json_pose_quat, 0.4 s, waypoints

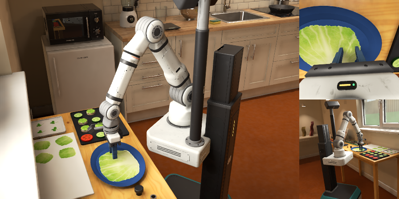R 214 389 19, 0 -1 -100, 81 -59 0, 38. Base. Camera -535 1289 870, 47 -76 -45, -85 -52 -1
{"arm": {"position": [0.214, 0.389, 0.019], "rotation": [0.002, 0.892, 0.452, -0.003], "gripper": 0.038}, "base": [0.000, 0.000, 0.000]}

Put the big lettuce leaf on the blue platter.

{"arm": {"position": [0.215, 0.389, 0.033], "rotation": [0.004, 0.892, 0.452, -0.003]}}
